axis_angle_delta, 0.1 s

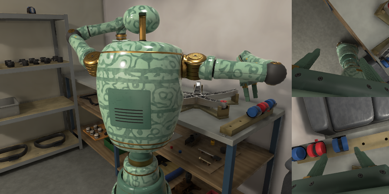R 304 -539 141, -15 -22 -96, -81 59 -1, 76. L 402 224 323, 0 0 -100, -3 -100 0, 110. Base. Camera -920 -275 495, 92 24 -29, 25 -97 -2

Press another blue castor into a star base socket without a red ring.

right position: 0.0 0.0 -2.0
left position: 0.0 0.0 0.0
base: 0.0 0.0 0.0
